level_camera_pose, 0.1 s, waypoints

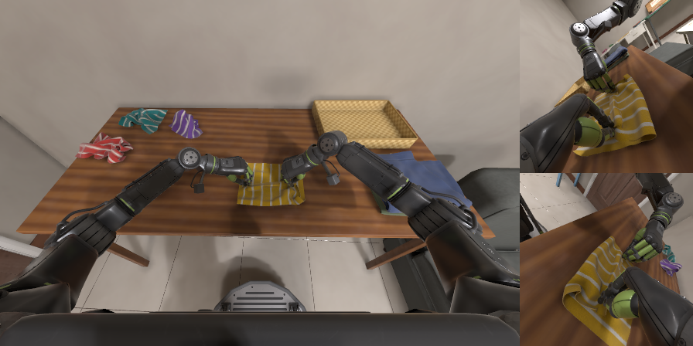R 118 567 394, 9 99 13, -99 10 -7, 0, tips 13 51 121, 22 46 124, 3 54 128, -13 47 122, -28 49 109. L -50 565 396, 34 94 6, -92 35 -19, 0, tips 16 -40 125, 21 -53 126, 9 -52 126, -13 -47 122, -28 -49 110. Base. Head 0 52. Camera 1351, 0 79 62, 100 0 0
R529642348509599513401510493000t500500500i500500500m500500500r500500500l500500500 L488641349534594506408535481000t500500500i500500500m500500500r500500500l500500500 B500500500 E500500

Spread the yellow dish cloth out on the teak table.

R530642348509599513401510493001t503495499i500506499m500504496r500514501l499512501 L487641349t501492493i499501497m496494498r499486500l499487500 B500499500 E501500
